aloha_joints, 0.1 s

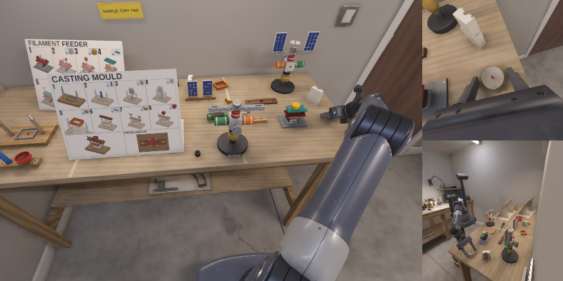R joints 44 68 38 39 48 116, 675 -443 920, 68 0 -74, 0 -100 1, 65. Torso joints 485. Base. Head -5 47. Camera 21 145 1510, 68 -6 -73, -9 -100 0
[0.761, 1.180, 0.668, 0.679, 0.831, 2.027, 0.59, 0.485, 0.000, 0.000, 0.000, -0.087, 0.820]

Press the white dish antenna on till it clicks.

[0.760, 1.179, 0.670, 0.679, 0.829, 2.027, 0.59, 0.484, 0.000, 0.000, 0.000, -0.086, 0.820]
